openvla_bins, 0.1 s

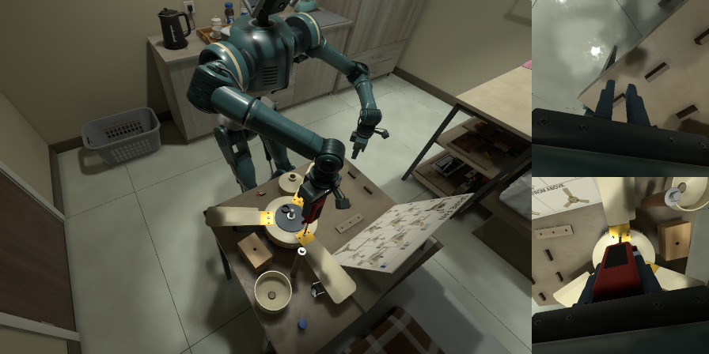R 136 88 703, -4 65 76, -80 44 -41, 42. L 405 -102 1113, -3 64 77, -39 70 -60, 18. Base. Camera 1607, 4 -64 -77

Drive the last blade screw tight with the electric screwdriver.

128 128 129 128 128 128 74 128 128 128 128 128 128 41 128 128 128
